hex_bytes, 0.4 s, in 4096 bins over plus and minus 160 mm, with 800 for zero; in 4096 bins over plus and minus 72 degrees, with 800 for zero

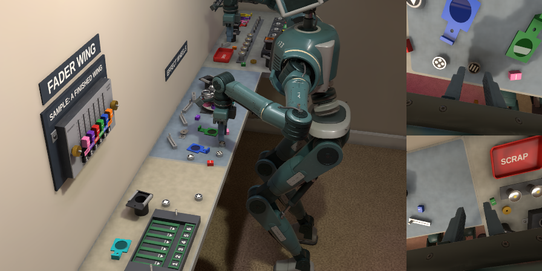R 120 867 2256, 1 100 0, 23 0 97, 32. L 66 977 1586, 0 100 0, 24 0 97, 32. Base. Camera 1885, 0 53 85, 100 0 0

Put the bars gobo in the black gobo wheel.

800800800800800800B4B8017F4925800800800B4A800800800
